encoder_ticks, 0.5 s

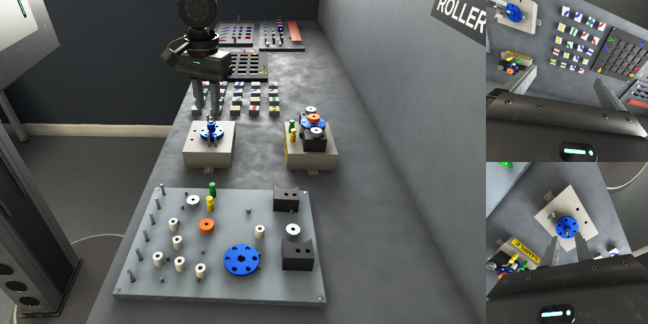R joints 108 -1 -114 90 -65 18 120, 510 -8 117, 0 0 -100, -88 47 0, 29. L joints 132 15 -131 76 -74 46 143, 591 229 331, 0 0 -100, 0 100 0, 110. Torso joints 758. Base. Camera 573 -645 449, 2 79 -62, 100 -3 -2
3274,2032,749,3075,1306,2247,3413,29,3555,2215,559,2916,1202,2571,3674,110,758,0,0,2048

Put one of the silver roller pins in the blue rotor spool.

3314,2196,724,3348,1339,2169,3206,17,3555,2218,560,2919,1203,2569,3675,110,758,0,0,2048
